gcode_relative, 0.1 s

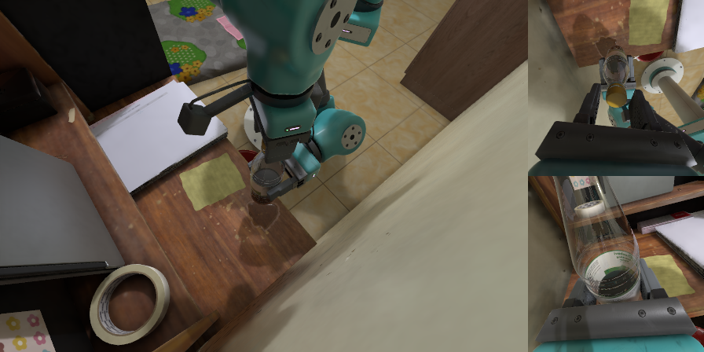R 794 56 851, 76 -63 -16, -64 -77 -1, 59. L 789 60 990, 0 0 -100, -83 -56 -1, 46. Camera 987 92 1280, -42 -8 -90, -30 95 6

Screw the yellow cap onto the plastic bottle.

T1 G91 G1 X0.0 Y0.0 Z0.0 A0.0 B0.0 C0.0 S54.1
